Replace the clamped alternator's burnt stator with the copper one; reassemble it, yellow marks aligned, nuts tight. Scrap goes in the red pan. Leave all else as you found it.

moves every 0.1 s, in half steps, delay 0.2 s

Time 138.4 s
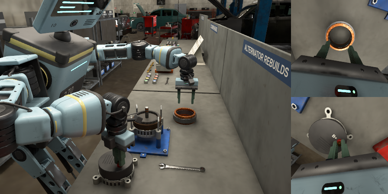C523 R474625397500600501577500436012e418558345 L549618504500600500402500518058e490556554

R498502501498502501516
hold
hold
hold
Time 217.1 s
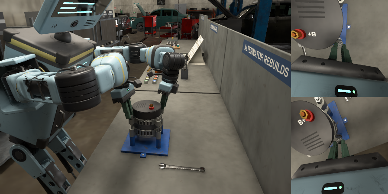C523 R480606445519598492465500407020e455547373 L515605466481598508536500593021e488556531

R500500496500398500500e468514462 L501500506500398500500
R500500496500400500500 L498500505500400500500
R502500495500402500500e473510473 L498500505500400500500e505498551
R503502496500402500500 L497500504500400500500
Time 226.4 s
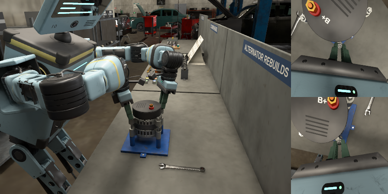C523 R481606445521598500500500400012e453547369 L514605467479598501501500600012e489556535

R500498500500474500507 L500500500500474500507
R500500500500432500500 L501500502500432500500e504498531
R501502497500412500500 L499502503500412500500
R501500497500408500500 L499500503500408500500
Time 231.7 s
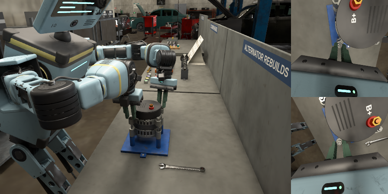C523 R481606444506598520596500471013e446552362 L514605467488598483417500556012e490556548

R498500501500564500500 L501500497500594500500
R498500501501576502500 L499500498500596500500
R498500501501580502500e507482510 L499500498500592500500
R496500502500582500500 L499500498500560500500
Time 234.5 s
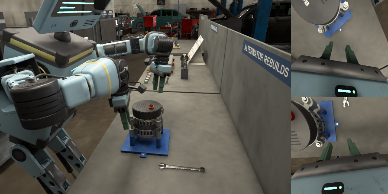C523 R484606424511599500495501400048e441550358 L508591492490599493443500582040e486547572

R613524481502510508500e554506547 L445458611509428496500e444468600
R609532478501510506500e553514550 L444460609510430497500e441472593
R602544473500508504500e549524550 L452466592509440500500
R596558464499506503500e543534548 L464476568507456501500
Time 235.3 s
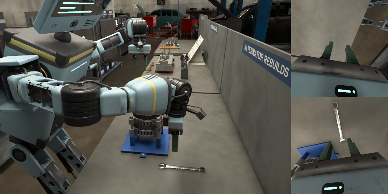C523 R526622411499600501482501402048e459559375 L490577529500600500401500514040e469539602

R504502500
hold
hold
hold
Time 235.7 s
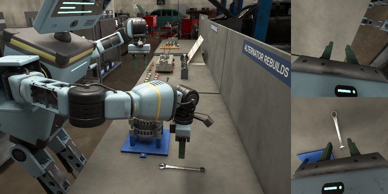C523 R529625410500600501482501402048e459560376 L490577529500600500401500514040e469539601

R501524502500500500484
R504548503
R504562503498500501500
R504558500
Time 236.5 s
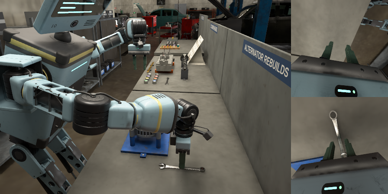C523 R529640410500600500482500402032e461568379 L490577529500600500401500514040e469539601

R500514500
hold
hold
R499500498500502500468
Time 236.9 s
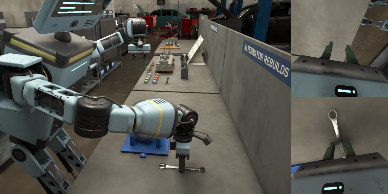C523 R529643410500600500482500402032e461569380 L490577529500600500401500514040e469539601

hold
R500502500
hold
hold
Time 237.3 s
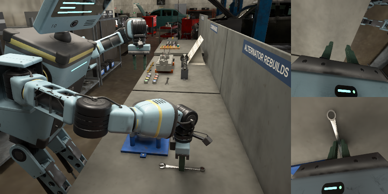C523 R529643410500600500481500402013e461569380 L490577529500600500401500514040e469539601

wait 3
R500470500e500478496
R498436501500496500500e497462490
R487414502500480500500e490454480
R473416504501462502500e485458474
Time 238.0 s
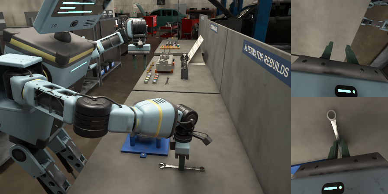C523 R529639410500600500481500402013e460565378 L490577529500600500401500514040e469539601

R455430504500438500500e475464463
R443450506500418500500e468474458
R436458506500408500500e464476458
R436460506499406503500
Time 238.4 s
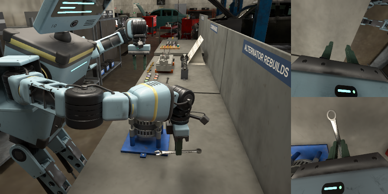C523 R521622411501600500526500403013e455557371 L490577529500600500401500514040e469539601

R438456506498406501500
R436460506499408503500
R436456506501408502500e465478470
R437458508500408500500
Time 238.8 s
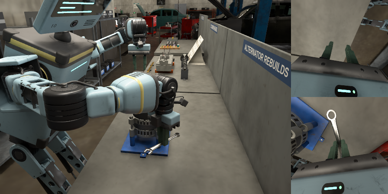C523 R508614412500600500577499436013e447554363 L490577529500600500401500514040e469539601

R435462509500408500500
R436466511498408501500
R435470514499406503500
R435476516499406503500e477490485
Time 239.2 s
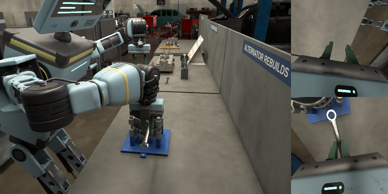C523 R495605414500600500600500500013e440551357 L490577529500600500401500514040e469539601

R434482521500408500500e478490486
R434486523500408500500e481492489
R433492526501408502500
R430498530501408502500
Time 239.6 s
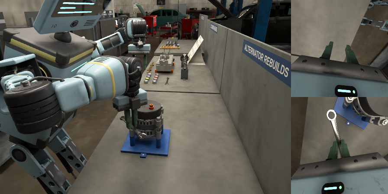C523 R479600419501600500570500571013e436549354 L490577529500600500401500514040e469539601

R430502530498408501500
R431504531498408501500e503500501
R435506536501408502500e508494507
R446506540501414502500
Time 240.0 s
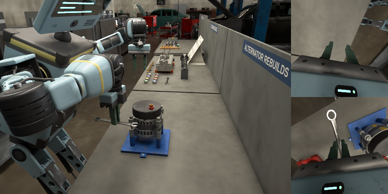C523 R465600424500600499517501599013e435550354 L490577529500600500401500514040e469539601

R483510537500442500500
R517516534500472500500
R522510523
hold
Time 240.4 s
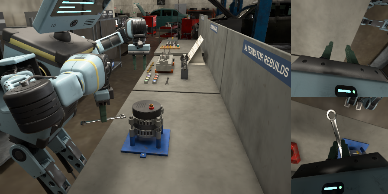C523 R458602433500600500464500593013e441550358 L490577529500600500401500514040e469539601

hold
hold
hold
hold
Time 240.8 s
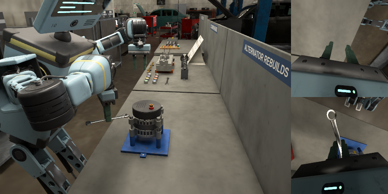C523 R459602434500600500463500593013e442550359 L490577529500600500401500514040e469539601

R507512505500502500500
R513524509500504500500
R510520511501506502500
R502506513500510500500
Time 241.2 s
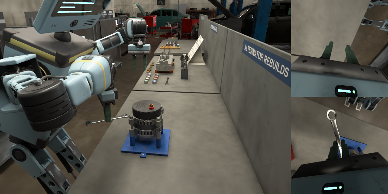C523 R461605435500600500465500594013e444552360 L490577529500600500401500514040e469539601

R495500518500522500500
R495498527500530500500
R503500525500526500500
R509500518500516500500
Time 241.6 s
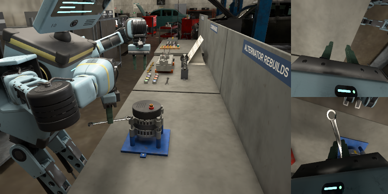C523 R461606439500600500480500598013e447552363 L490577529500600500401500514040e469539601

R514500511502506499500
R515500508502502499500
R513498514502514499500e509492509
R508500521502528499500e513492514
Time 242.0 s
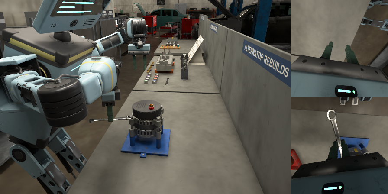C523 R461606441499600499488501599013e450552365 L490577529500600500401500514040e469539601

R501500524500536500500e518494518
R502498523499536498500e519492520
R505498524502538499500
R506498526502540499500
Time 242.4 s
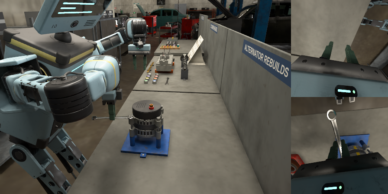C523 R462606446499600500511501599013e454550370 L490577529500600500401500514040e469539601

R509498527502540499500
R510498526501540497500
R512498525499540498500
R515498526502540499500
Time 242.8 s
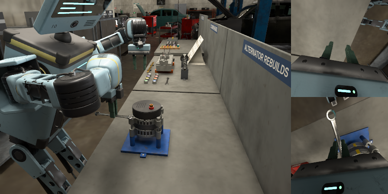C523 R464606451499600500538501592013e457549374 L490577529500600500401500514040e469539601

R517498525502540499500
R519498524502540499500
R520498523502540499500e510488522
R522498523501542497500
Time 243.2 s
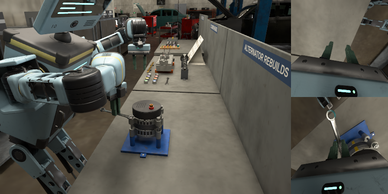C523 R465606455499600499559501581013e460549379 L490577529500600500401500514040e469539601

R526498521503542496500
R528498520503542496500
R528498517503542496500
R530498516501544497500
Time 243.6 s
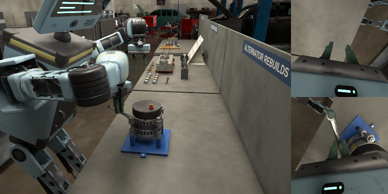C523 R469606459499600499578502562013e462547383 L490577529500600500401500514040e469539601

R532498516501544497500
R530498512503542496500
R524498508503528496500
hold
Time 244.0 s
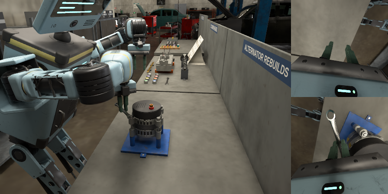C523 R473606461498600499592502539013e464547386 L490577529500600500401500514040e469539601

hold
hold
R504498500501494497500
R495498498503482496500
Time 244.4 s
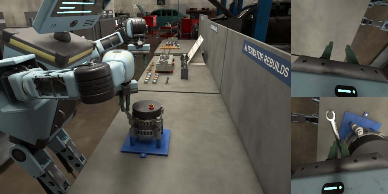C523 R474606462498600499594502533013e464547386 L490577529500600500401500514040e469539601

R486496507501484497500
R475492521500488500500e507486519
R456480528500482500500
R442472528500466500500
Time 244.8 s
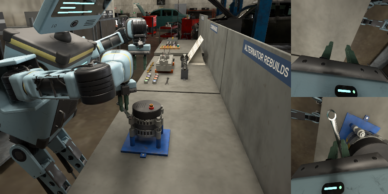C523 R471605464499600500591501542013e465546387 L490577529500600500401500514040e469539601

R440480532500440500500
R451492537500420500500
R475500535500410500500e516504537
R500502527500412500500
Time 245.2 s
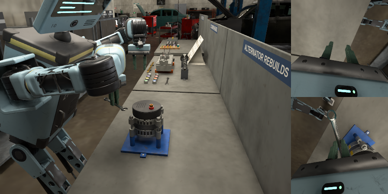C523 R459601471500600500566500575013e467544394 L490577529500600500401500514040e469539601

R517502512501428502500
R526504498500450500500
R520504495500474500500
hold
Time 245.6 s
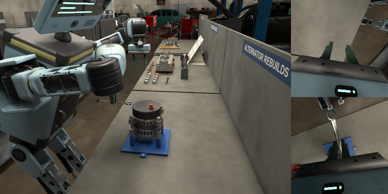C523 R462602474500600500516500599013e469547397 L490577529500600500401500514040e469539601

hold
hold
hold
R500510509500508500500
R503520514499514498500
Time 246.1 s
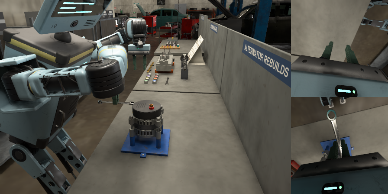C523 R462602474500600500515500599013e469548397 L490577529500600500401500514040e469539601

R508518512499512498500
R513510505500508500500
R512504505500506500500
R507502510500510500500
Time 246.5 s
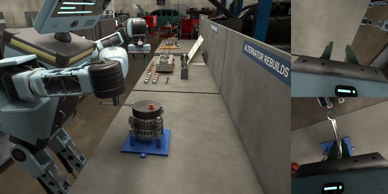C523 R464605476500600500523500597013e470549399 L490577529500600500401500514040e469539601

R507500519500520500500
R511498523500528500500
R516498519502524499500
R517500512502516499500
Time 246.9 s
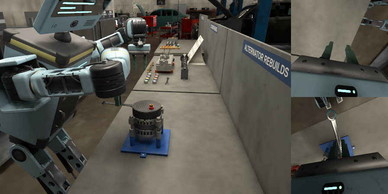C523 R465606479500600499534501594013e471549403 L490577529500600500401500514040e469539601

R515500504
R515500499502504499500
R512500507502514499500e500492504
R511498517500530500500
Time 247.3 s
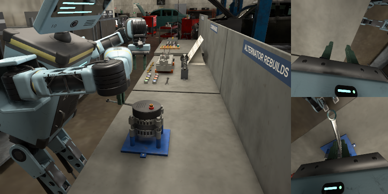C523 R468606480500600500544500590013e471549403 L490577529500600500401500514040e469539601

R514498520499536498500
R517498521500538500500
R519498520502538499500
R520500519501540497500
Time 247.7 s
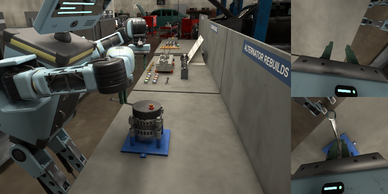C523 R471606484499600499564501577013e472548407 L490577529500600500401500514040e469539601

R522500518501540497500
R524498517501540497500
R526498516501542497500
R528498516501542497500
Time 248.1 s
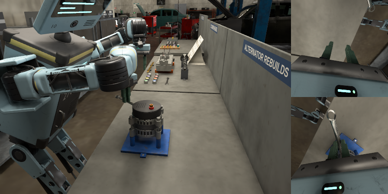C523 R475606487499600499582501557013e472548411 L490577529500600500401500514040e469539601

R528498513501542497500e500490513
R529498510501542497500e500490513
R531498509501542497500e500494509
R532498507501542497500e501494511
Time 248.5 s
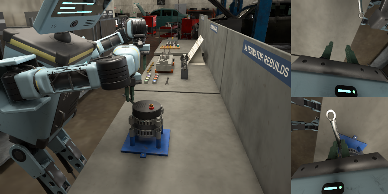C523 R479606490499600499595501532013e473547413 L490577529500600500401500514040e469539601

R534498506501544497500
R535498503501544497500
R534498501500544496500
R535498499500544496500
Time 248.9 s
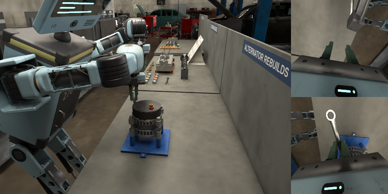C523 R483606491498600499600502509013e473547415 L490577529500600500401500514040e469539601

R536498496500544496500
R535498494500544496500
R526498494500530496500
R518498496
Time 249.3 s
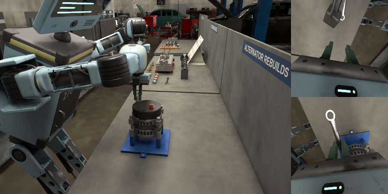C523 R489606491499600500598501479013e473547416 L490577529500600500401500514040e469539601

hold
R513498496498510496500
hold
R512498497498508496500
R504498498500494496500
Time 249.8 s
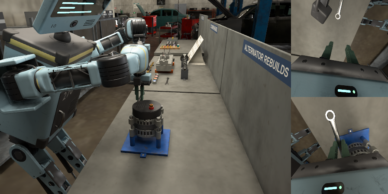C523 R489606491499600500597501476013e473547416 L490577529500600500401500514040e469539601

R496498502501482497500
R494498514499486498500e500492513
R498496528
R511482537
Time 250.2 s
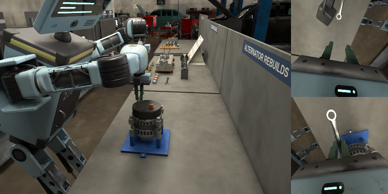C523 R489606492500600500599500484013e473547417 L490577529500600500401500514040e469539601

R532472538
R562476528
R588488511500498500500
R597496489e500506527
